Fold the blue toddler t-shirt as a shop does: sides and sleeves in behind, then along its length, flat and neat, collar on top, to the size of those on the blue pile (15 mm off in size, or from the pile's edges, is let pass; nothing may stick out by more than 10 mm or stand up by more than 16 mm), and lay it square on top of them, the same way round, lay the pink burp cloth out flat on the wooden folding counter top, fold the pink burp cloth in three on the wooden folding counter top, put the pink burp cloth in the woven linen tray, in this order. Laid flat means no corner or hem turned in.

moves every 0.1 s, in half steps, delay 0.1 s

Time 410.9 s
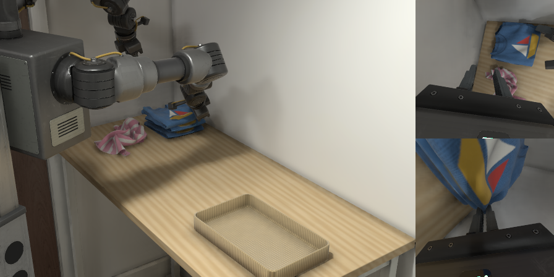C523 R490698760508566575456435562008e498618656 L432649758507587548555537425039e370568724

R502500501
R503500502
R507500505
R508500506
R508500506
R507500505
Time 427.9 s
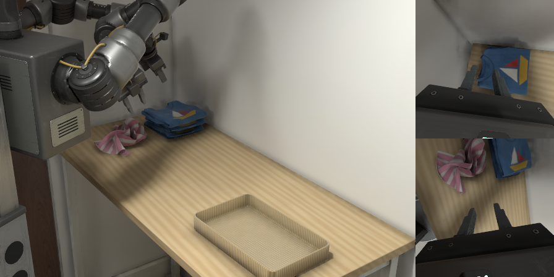C523 R442665693518588544576459551040e475564660 L454665769524582552555532423035e379591727

L467470464496496512500
L470470466495496511500
L472474470495496511500
L474478474495496511500e503470485
L478482479497496510500e508472481
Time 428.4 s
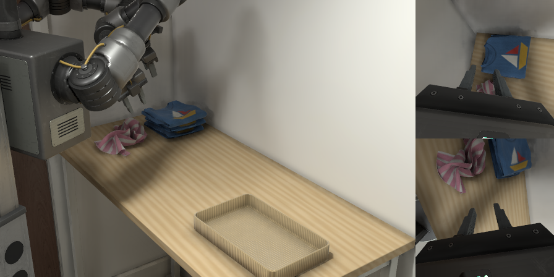C523 R442665693518588544576459551040e475564660 L446657760515585550555535424038e377583726

L489490487498496506500e506484487
L496496495
hold
hold
hold
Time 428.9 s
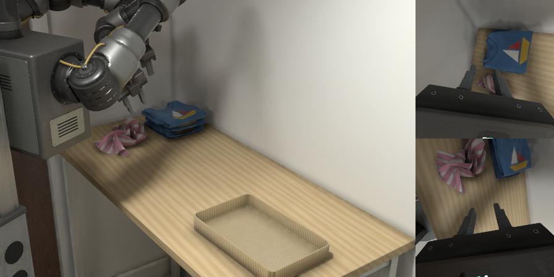C523 R442665693518588544576459551040e475564660 L444656758511587549555536424038e378579724

R497504500498494499500
R495508504497490498500
R495512507494484498500
R494516508494482498500
R494518508492478497500
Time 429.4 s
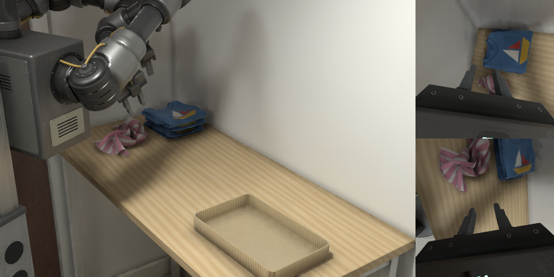C523 R441667694516589543570459558040e476566660 L444656758511587549555536424038e379579724

R491520509492476497500
R490520510492474497500
R490522510491472496500
R490524510488470496500
R490526510488468496497
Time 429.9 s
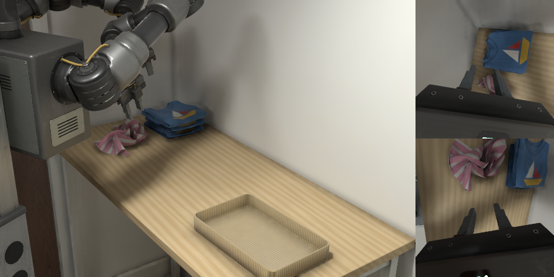C523 R439673696510592539554463576040e481573661 L444656758511587549555536424038e378579724

R489526512490466497500
R491528513491464496500
R489528512489464495500e504522508
R489528512486464495500e497522510
R489528512486464495500e497520510
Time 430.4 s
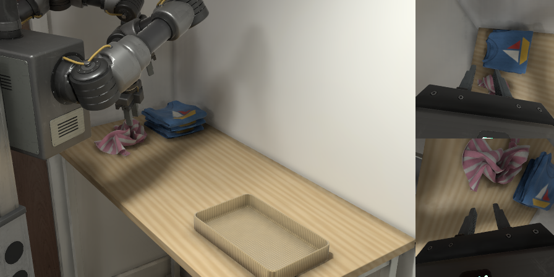C523 R437680699502595531526470592037e484580662 L444656758511587549555536424038e378579724

R489530512488462496500e495520511
R489530512488462496500e490524515
R489528512489464495500e486522517
R490528510489464495500e483520517
R492528511488464496497
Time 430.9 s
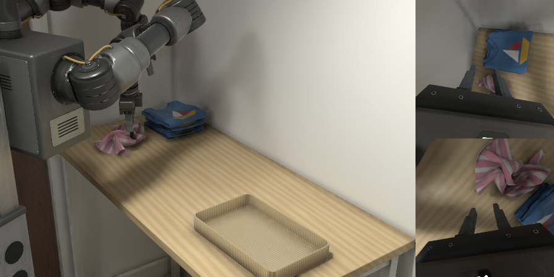C523 R434688702498598520494480598037e482586666 L444656758511587549555536424038e378579724

R492526511488466496500
R492524511489468495500
R493524510491468496500
R493522510491470496500
R493520507491472496500
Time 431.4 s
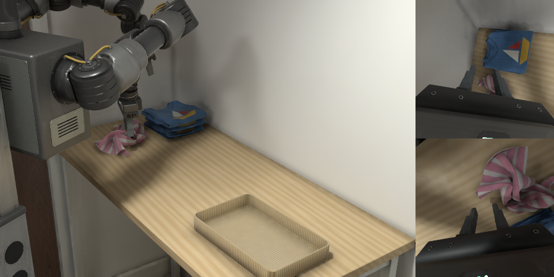C523 R432694705497600509464491593034e477590670 L444656758511587549555536424038e379579724

R493520507492476497500
R495518507492478497500
R497516508492480497500
R495512507494482498500
R497510505497486498500
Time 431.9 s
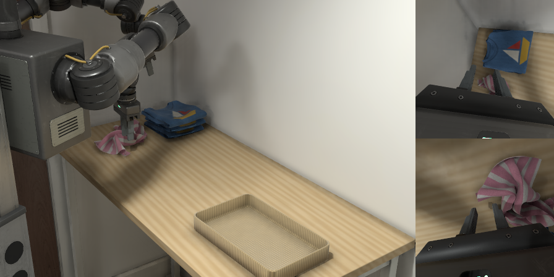C523 R431699707499600501446499584034e470593674 L444656758511587549555536424038e379579724

R499506502498492499500
R500502500
hold
hold
hold
R500508500
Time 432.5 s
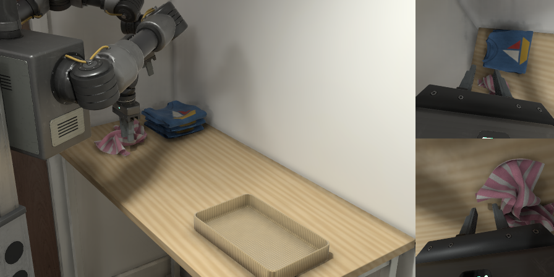C523 R430700708500600500442500581034e468594675 L444656758511587549555536424038e378579724

R498520499
R498530499
R498530499
R498528499e491514506
R498526499e491516506
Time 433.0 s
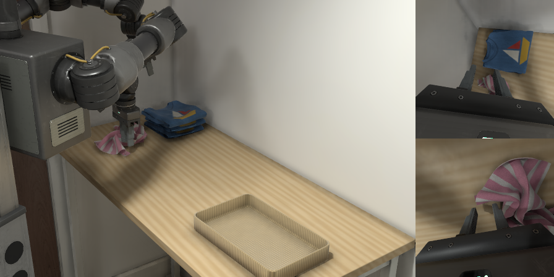C523 R430705707500600500442500581034e468598676 L444656758511587549555536424038e378579724

R498518499
R497514498
R497510498 L500500500
R497510498
R498506499
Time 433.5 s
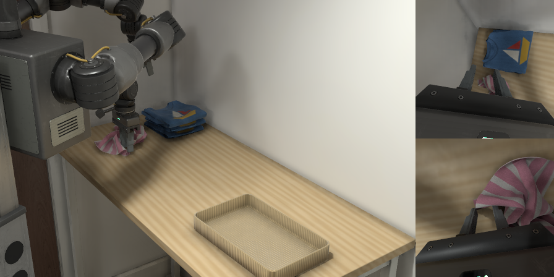C523 R430710707500600500442500581034e467601677 L444656758511587549555536424038e378579724

R498504499
R498502499
hold
hold
R500500500500500500497
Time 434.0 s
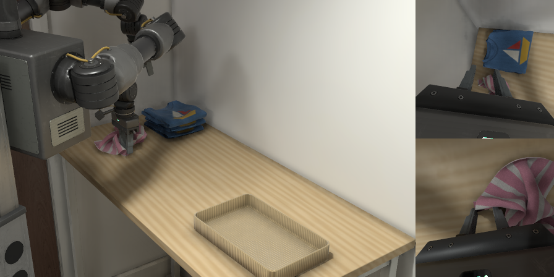C523 R429711707500600500442500581034e467602677 L444656758511587549555536424038e378579724

hold
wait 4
R500502500
R500504500
R500506500
R500506500
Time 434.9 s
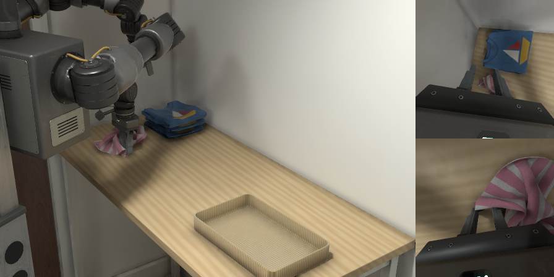C523 R429711707500600500442500581031e467603677 L444656758511587549555536424038e378579724

hold
R498504499
R498504499
R501506498
hold
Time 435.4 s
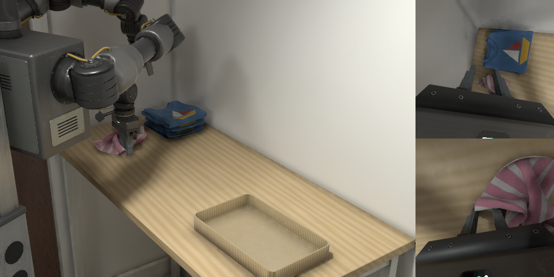C523 R429713707500600500442500581031e466604677 L444656758511587549555536424038e378579724

hold
R500504500
R500504500500500500497
hold
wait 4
R501504498500500500495
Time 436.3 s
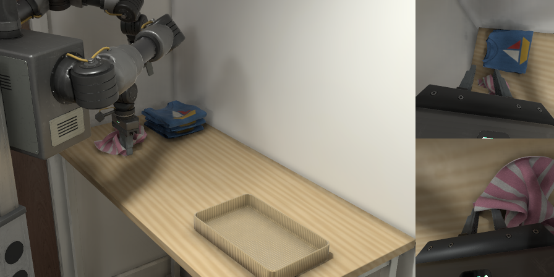C523 R429713707500600500442500581028e467604677 L444656758511587549555536424038e378579724

hold
hold
hold
R500506500498500499496
hold
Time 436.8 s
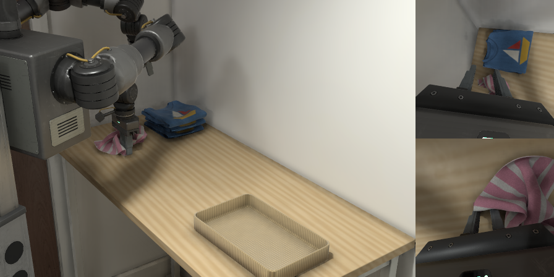C523 R429713707500600500442500581020e467604677 L444656758511587549555536424038e378579724

R500504500
hold
R501504498500500500496
hold
hold
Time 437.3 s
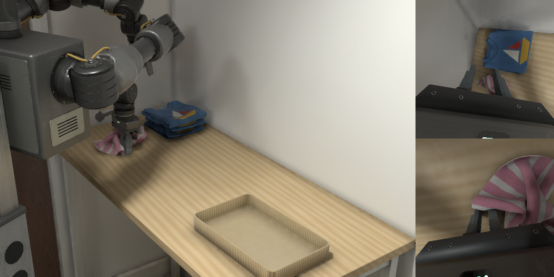C523 R429713707500600500442500581016e466604677 L444656758511587549555536424038e378579724

hold
R501506498500500500495
hold
hold
R498504499
R498504499500500500497
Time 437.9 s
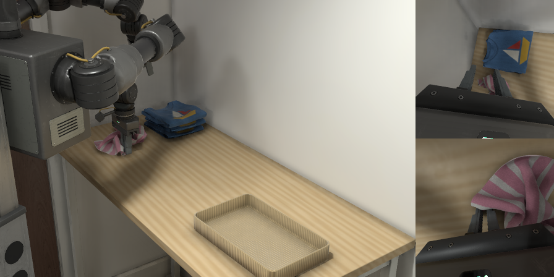C523 R429713707500600500442500581011e467604677 L444655758511587549555536424038e378579724

hold
R501506498
R501504498
R501504498498500499497
hold
R500506500500500500507
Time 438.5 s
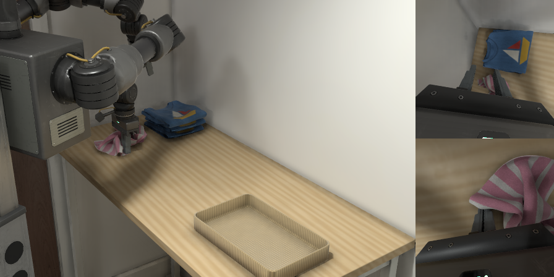C523 R429713707500600500442500581000e467604677 L444655758511587549555536424038e378579724

hold
R501504498
hold
R500504500500500500495
hold
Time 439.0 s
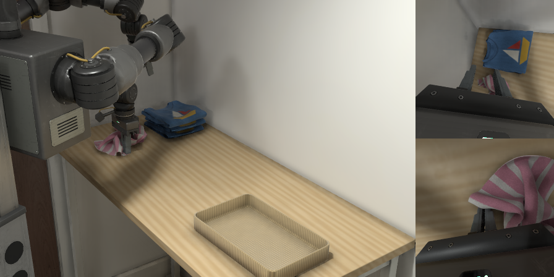C523 R429713707500600500442500581004e467604677 L444656758511587549555536424038e378579724

hold
R501506498
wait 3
R501504498
hold
hold
R501504498498498499500
R506504499498496499500
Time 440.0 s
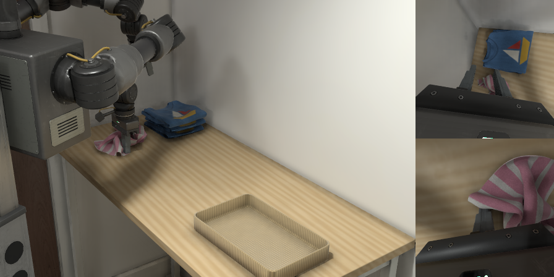C523 R429713707500600500442499581000e467604677 L444656758511587549555536424038e378579724

R509504501498492499500
R513504502500488500500
R513504502500486500500
R516504502500484500500
R516504502498482499500
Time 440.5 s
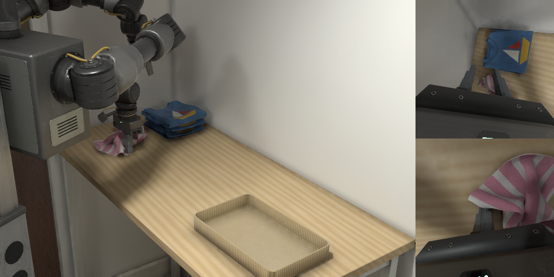C523 R431713707500600500435500576000e467603677 L444655758511587549555536424038e378579724

R518504503498482499500
R516502502500484500500
R516504502501484498500
R513504502501486498500
R513502502500490500500
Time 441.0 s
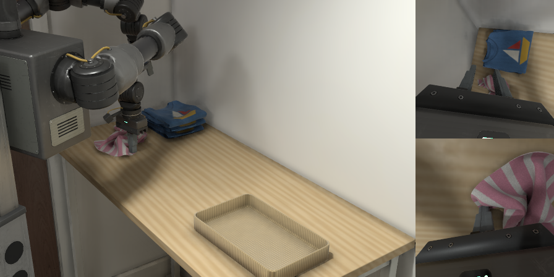C523 R435713708500600500424500565000e468602676 L444655758511587549555536424038e378579724

R510502503500494500500
hold
R503502500
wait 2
R501496498500506500500
R501492498500512500510
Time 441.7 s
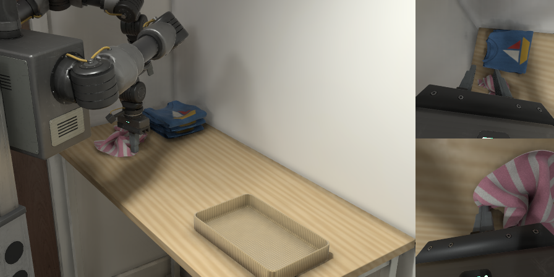C523 R436713708500600500422500562000e469602676 L444656758511587549555536424038e378579724

R501486498501514498507
R501482498500516497508
R500480497500516500500
R500484497500518500506
R500488497500524500500
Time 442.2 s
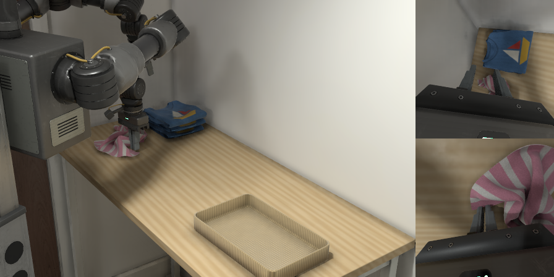C523 R436709708500600500430500572006e470600675 L444656758511587549555536424038e378579724

R498488496500532500505
R499490494500536500500
R497490493500536500506
R495492494500536500500
R497492493500538500505
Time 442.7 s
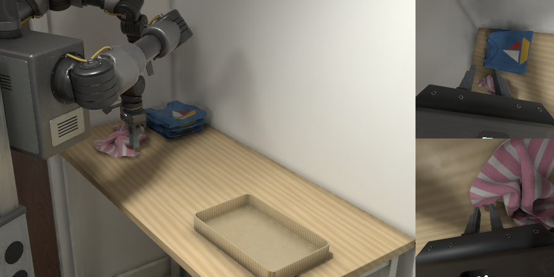C523 R436706707500600500452500588021e473600674 L444656758511587549555536424038e378579724

R497494493500538500500
R497494493500536500504e504498498
R495496494500536500500
R496498495500536500500
R496500495500536500500
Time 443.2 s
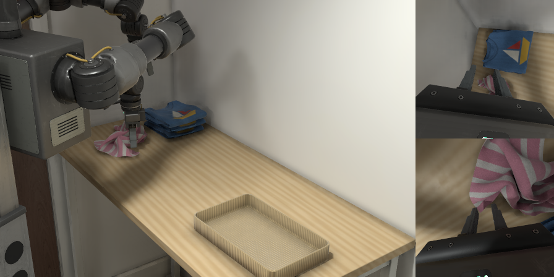C523 R435704705500600500483500599030e474600673 L444656758511587549555536424038e378579724

R498500496500534500505
R497502498500532500500
R498504496500532500500
R498504496500532500500
R497504498500532500504
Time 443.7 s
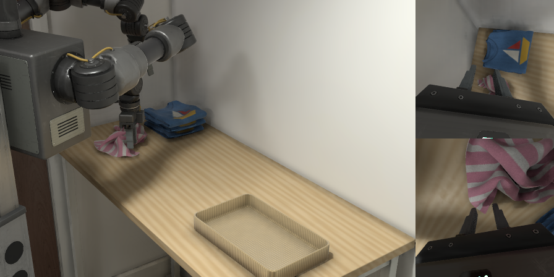C523 R434705704500600500514500599035e475603673 L444656758511587549555536424038e378579724

R497506498500532500500
R498506496500532500500
R498506496500532500500e503506500
R498504499500532500500
R498504499500532500500
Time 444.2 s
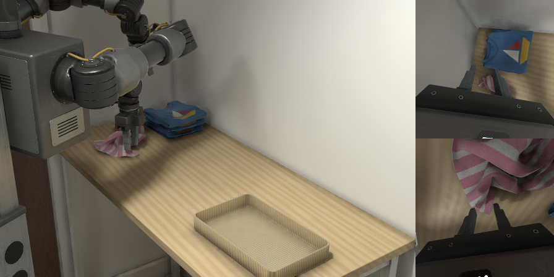C523 R434706703500600500541500591039e476606673 L444656758511587549555536424038e378579724

R498502499500530500500
R498502499500520500500
hold
hold
hold
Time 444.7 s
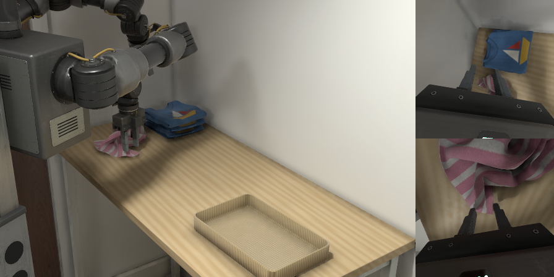C523 R433707703500600500559500581039e476608673 L444656758511587549555536424038e378579724

R500500500500486500500
R502500501500470500500
R503498502500462500500
R503498502500462500500
R502498501500462500500
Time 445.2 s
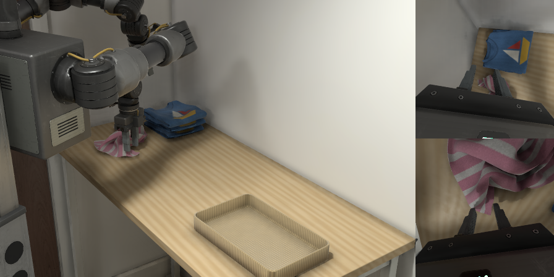C523 R434707704500600500541500591039e476607673 L444656758511587549555536424038e378579724

R502500501500462500500e493486503
R503500502500462500500
R503500502500462500500
R503500502500462500500
R502500504500464500500
